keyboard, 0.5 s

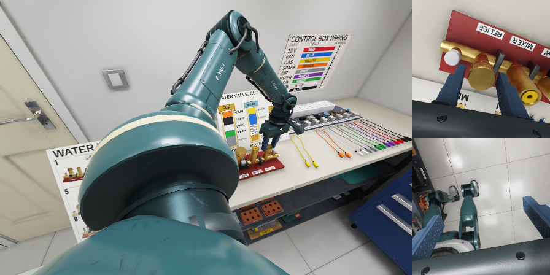R 355 165 -259, 0 100 0, 33 0 -95, 110. L 274 425 477, 0 100 -1, -91 -1 -41, 43. Base. Head 71 38. Camera 533, 0 62 79, 100 0 0

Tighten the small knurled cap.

L> x18
